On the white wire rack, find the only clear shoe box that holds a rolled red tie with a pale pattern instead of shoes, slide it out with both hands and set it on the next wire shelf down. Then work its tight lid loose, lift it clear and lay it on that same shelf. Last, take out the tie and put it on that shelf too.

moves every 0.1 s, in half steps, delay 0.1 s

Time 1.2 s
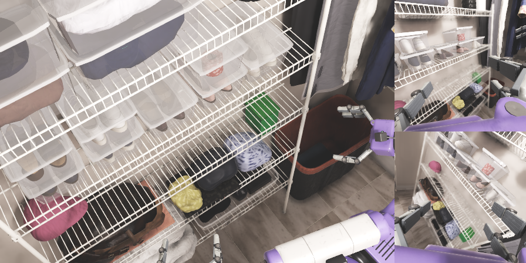C557 R581791438414536536523465591128e671843433 L471791358506514599600494494128e442859274

hold
R483494520498500510500 L500504525508504503500
R457484552496498522500 L499508564522508507500
R441478576494498528500 L499510593530510509500
R438476584493496531500 L499506602530514509500
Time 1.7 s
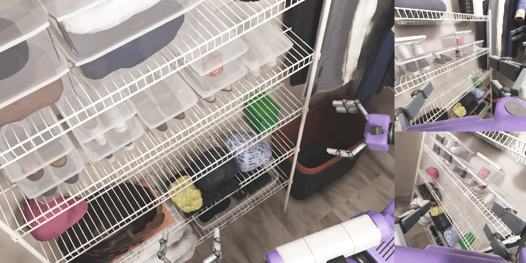C557 R573788447410526534526470592128e670845435 L471792370511502599599499489128e442866277

R441474581492496531500 L503498600526516507500
R443474577490496528500 L508488597522516502500
R442472575490496523500 L515476594513516500500
R438472576488496520500 L516466591505516497500
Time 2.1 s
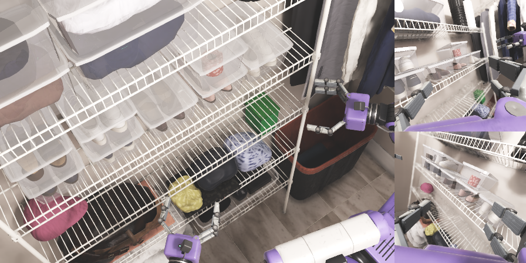C557 R560783464405510529527483595128e668844437 L473790391523488597597504477128e438864284

R439474568488498515500 L515464585501514497500
R446478556489498510500 L514468569498508496500
R453478545492500506500e495422487 L513470559495506496500
R461478538494502505500e489432492 L514472552494504497500
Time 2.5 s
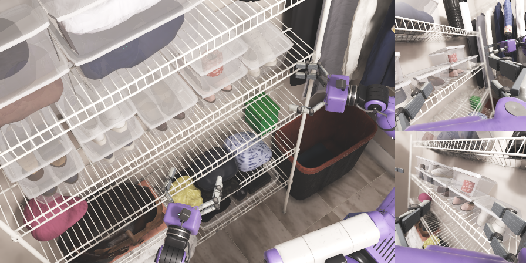C557 R548778477404506526526492596128e666829436 L476783408530489595595501470128e435845289

R466482534493502504500e474468516 L510478545493500499500
R465486532493502504500e460498539 L507484544493498499500
R464486530494502501500e450512547 L505484545493498499500
R466486525496502500500e447512546 L506480546493498499500e489474556
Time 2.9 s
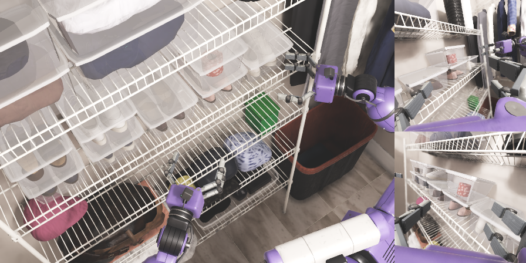C557 R540775483404506527527498596128e658827443 L478779418530495595595498470128e436830293

R471484518496502500500e459504533 L509478556491494500500e479494597
R476494515e468500521 L512484570487492500500e479496624
R489492508e483498511 L515480585488488502500e493476624
R497498504500502500500 L518482594487484505500
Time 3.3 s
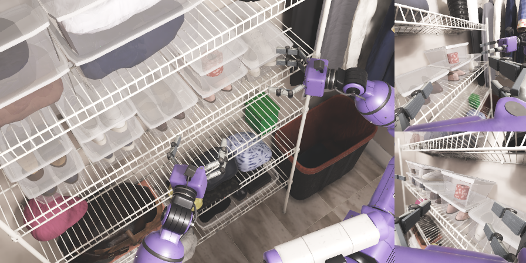C557 R535772486404507528528500596128e650827448 L480775432525503597597497475128e432827317

L518486599486480507500
L516486595487480509500
L509494568489484506500
L501498529
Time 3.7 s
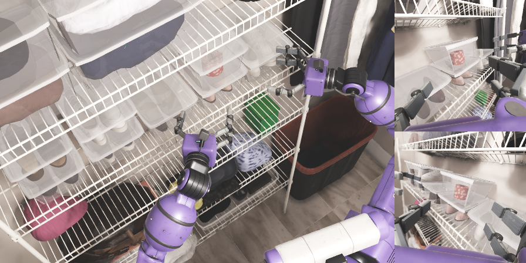C557 R535772487404507528528500596128e650827448 L484773452512514598599500488128e436818339

hold
hold
hold
L501500502
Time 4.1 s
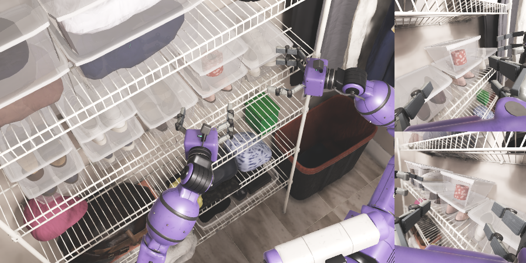C557 R535772486404507528528500596128e650827448 L483772452511514598599500489128e437818340

R502502504
R502502504 L500500504
R501500502
hold
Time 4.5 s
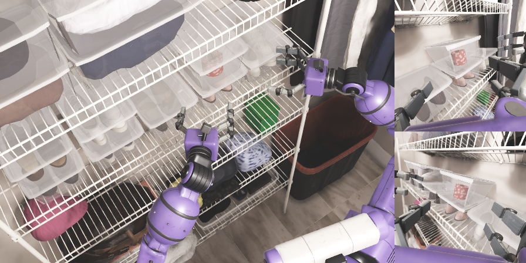C557 R535772487404507528528500596128e651827448 L483772452511514598599500489128e437818340

hold
R469494519492486502500 L495494534498514501500
R437488535485474506497 L493488569496526502497
R416490546480470506500 L487490591496532500500
R418488545481472508500 L487488591497532499500
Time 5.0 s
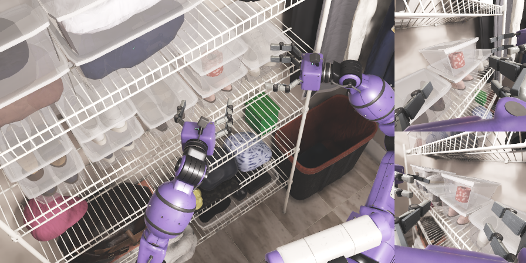C557 R527771491401507515516508598128e633830458 L483771461523517596597500476128e440819351

R429484537485476506496 L488484576500526500496
R440484532489482506500 L493484565501518502500
R449490531 L490490559501510502500
R453500536498500501500 L487498557
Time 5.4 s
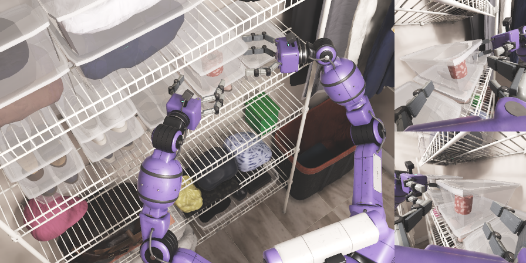C557 R511768499400504497498518598124e611828462 L481768478541518589591500458124e448818368

R460502528 L491504548
R467502511 L504500534
R477496494 L513498520
R485494488 L519494510
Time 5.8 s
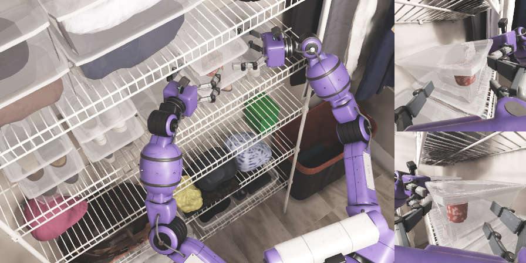C557 R503768504400504497498519598124e605827463 L480768488542518589591500458124e453817373

R496486480 L522486495
R504478473 L527478486
R502482474 L522484486
hold
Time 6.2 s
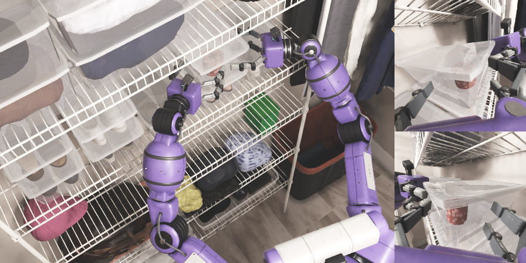C557 R504765501400504500501519598126e607825462 L482765486539517590592500460126e452815372

hold
hold
hold
hold
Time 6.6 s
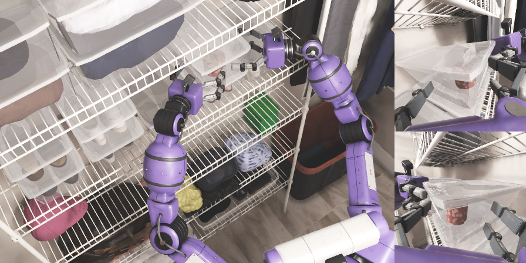C557 R504765501400504500501519598126e607825462 L482765486539517590592500460126e452815372

R523494454 L542498464
R550496419 L569498430
R565496400 L583498413
R567496399 L582498412
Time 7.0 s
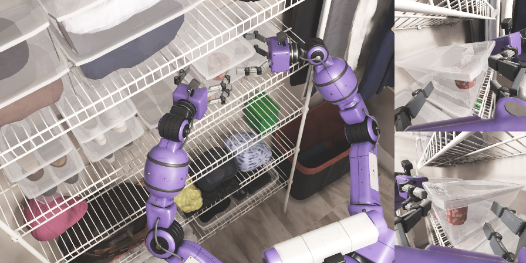C557 R511765492400504501501519598126e620828461 L489765477539517591592500461126e447815364

R562498407 L578502416
R557500411502492499500 L575506420
R559500410 L575504420498506501500
R563498406 L578502416
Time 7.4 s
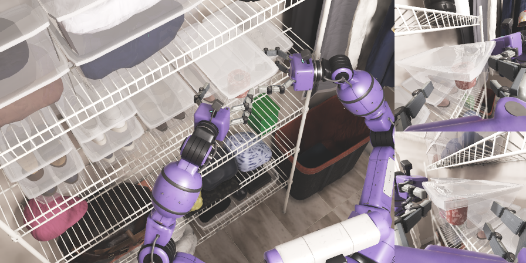C557 R525765473400503501501519598126e639829455 L504764458538517591592500461126e443813354

R564496403 L581500414
R563498406 L580502415
R562502411500492500500e559510462 L578506421
R557508420 L575512431
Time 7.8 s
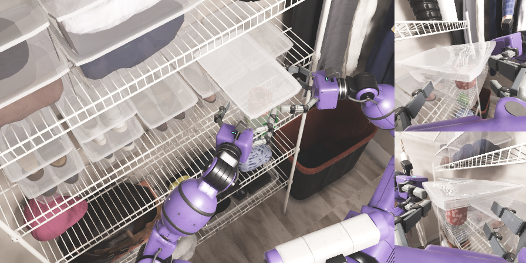C557 R541764455400503500501519598126e656828444 L519764440538517591592500461126e442807347

R556524443502492499500 L573528455
R557542470 L573546480
R555562501 L572566512
R551576525 L568580534
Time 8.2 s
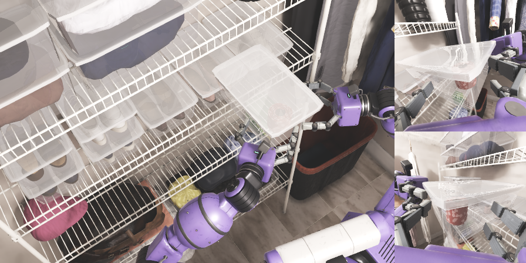C557 R554771446400504500501519598126e662842442 L533770431538517591592500462126e444805348

R549584533 L565588543
R550584530 L566586540
R550582526 L569586536
R548584527 L566588535
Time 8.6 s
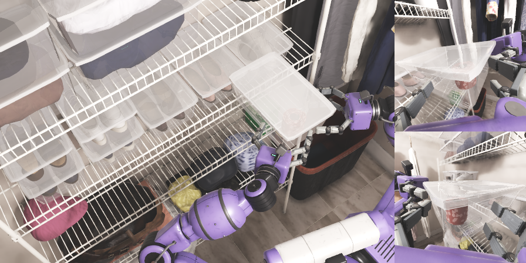C557 R567788454400503500500519598126e661866441 L545788439538517591592500461126e448810361

R543588525 L561592534e524540562
R532592522 L550596530e520548555
R520594512 L538598521e513560545
R511600503 L527604513e506572537
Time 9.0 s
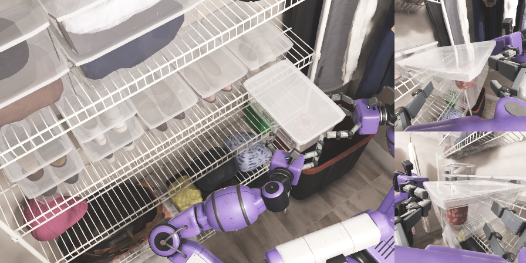C557 R577808461400503500500519598126e660885434 L555807446538517591592500461126e452820373

R501602497 L519606506e500578525
R493606495 L511610503e494584514
R485602497 L503606505e490586503
R476594501 L492598511e485586490
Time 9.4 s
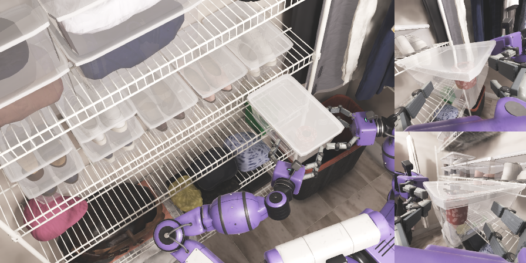C557 R578830462400504500500519598126e656903423 L557829447538517591592500461126e451837377

R456580514 L472582524e474574468
R435566527 L452570539e465558451
R418554538 L437558549e462540441
R413548546 L430552552e468544443
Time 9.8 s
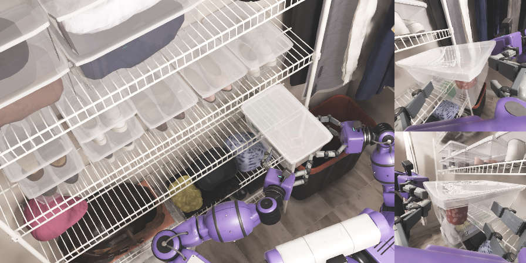C557 R570846468400503499500519598126e649911421 L548846454538517591592500461126e445851368

R411546547 L428548556e477554447
R411546547 L428548556e485558454
R411542545 L428544556e491550462
R409546546 L430548555e493536470
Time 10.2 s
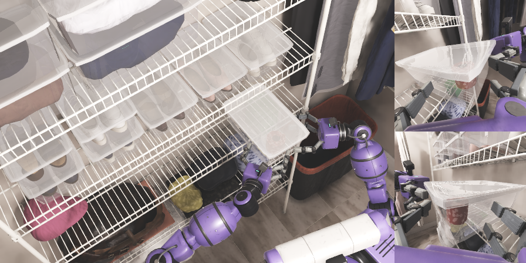C557 R552856480400504499499519598126e638913426 L530856465538518591592500461126e441863358

R410544547 L430546555e492510477
R411544547 L430546555e490490485
R411544547 L430544557e493476495
R411544547 L430546557e495468503
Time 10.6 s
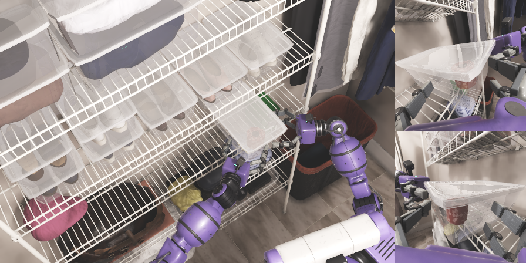C557 R535866492400504499499519598126e625913432 L513866477539518590592500461126e439864354

R411540547 L432542556e498458513
R414542547 L437544556e501452524
R428534547 L448534557e508448537
R444524543 L465524554e513448543
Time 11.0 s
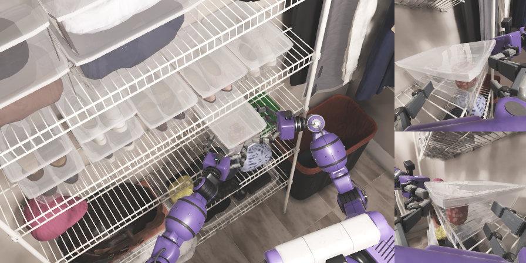C557 R518876504400504498499519598126e611911438 L496876489539518590592500461126e439857357

R466522525 L487522536
R482520505 L505522513
R490512494 L514512501
L515502499
